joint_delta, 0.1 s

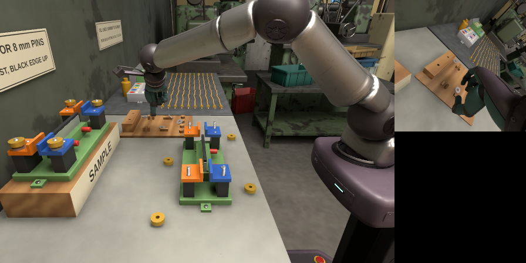R joints -7 52 -43 69 0 49 62, 636 -270 86, -1 0 -100, 17 -99 0, 17, tips 17 24 106, 17 68 107, 6 43 74, -10 40 66, -21 39 60. Torso joints 625. Base. Camera 502 531 408, -3 -90 -44, -100 2 1

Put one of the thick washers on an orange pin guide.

R641584551331531512423501t500500500i500502500m500500500r500500500l500500500 B500500500
